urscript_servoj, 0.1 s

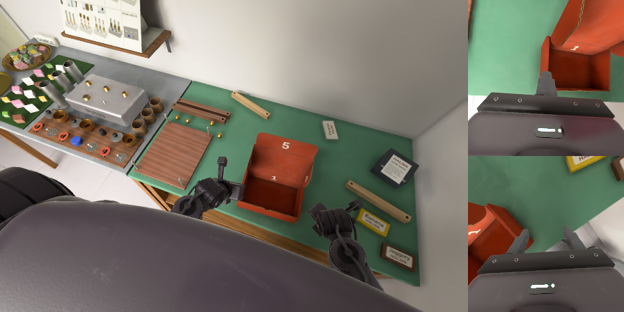R joints -14 28 -33 108 13 -72 61, 384 -192 115, 32 -15 -94, -53 -84 -5, 72. L joints -28 13 -18 111 2 -47 27, 394 122 130, 54 -17 -83, 3 -98 22, 0. Torso joints 946. Base. Camera 116 23 841, 47 18 -86, 36 -93 0
servoj([-0.2378, 0.4882, -0.5686, 1.8905, 0.2261, -1.2552, 1.0636]) # right
rq_move(89) # right
servoj([-0.4811, 0.2227, -0.3213, 1.9450, 0.0268, -0.8207, 0.4698]) # left
rq_move(255) # left
set_torso([0.946])
set_base([0.000, 0.000, 0.0000])

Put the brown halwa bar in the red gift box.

servoj([-0.2636, 0.5099, -0.4852, 1.8681, 0.3176, -1.2857, 1.1244]) # right
servoj([-0.4810, 0.2227, -0.3220, 1.9441, 0.0281, -0.8198, 0.4692]) # left
set_base([0.000, 0.000, -0.0002])
